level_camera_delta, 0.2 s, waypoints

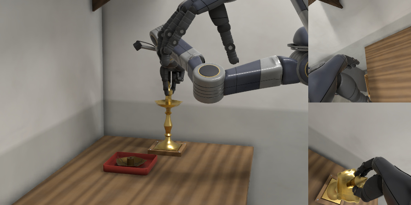R 54 300 1671, 0 100 0, 35 0 94, 24, tips 15 28 124, 25 66 126, 7 67 126, -10 41 58, -21 40 52. L 77 83 785, 0 100 0, 100 0 7, 96, tips 15 12 123, 21 -106 124, 4 -106 125, -13 -107 122, -28 -104 102. Base. Camera 528, 0 20 98, 100 -1 0

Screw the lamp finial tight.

R501500498499467500504t499499500i500503500m500503500r500499501l500500501 L501500500 B500500500
